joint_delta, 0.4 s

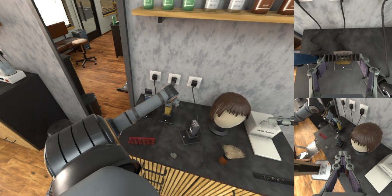R joints 74 -7 30 48 -103 112, 652 27 334, -15 73 -66, 98 3 -19, 0. L joints 7 37 104 14 -83 45, 546 451 145, 44 35 -83, 62 -78 0, 80. Torso joints 850. Camera 104 70 710, 42 60 -68, 82 -58 0

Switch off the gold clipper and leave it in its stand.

R500500499500500500501 L504486469487532490500
